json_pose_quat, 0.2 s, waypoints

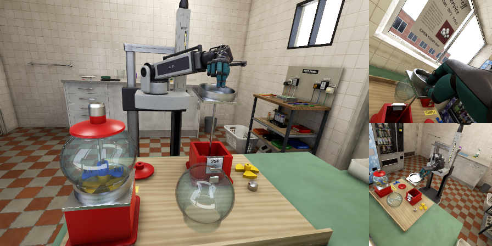R 629 218 332, 50 -18 -84, 73 -43 53, 4, tips 15 39 121, 23 59 122, 8 58 122, -8 29 64, -17 31 56. Base. Camera 1234 -17 401, -93 17 -32, 16 98 6
{"arm": {"position": [0.629, 0.218, 0.332], "rotation": [0.214, 0.825, 0.491, 0.178], "gripper": 0.004, "thumb": [0.015, 0.039, 0.121], "index": [0.023, 0.059, 0.122], "middle": [0.008, 0.058, 0.122], "ring": [-0.008, 0.029, 0.064], "little": [-0.017, 0.031, 0.056]}, "base": [0.000, 0.000, 0.000]}

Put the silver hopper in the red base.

{"arm": {"position": [0.629, 0.218, 0.333], "rotation": [0.217, 0.824, 0.491, 0.180], "gripper": 0.000, "thumb": [0.019, 0.063, 0.109], "index": [0.022, 0.050, 0.119], "middle": [0.005, 0.042, 0.113], "ring": [-0.008, 0.029, 0.063], "little": [-0.017, 0.031, 0.057]}}
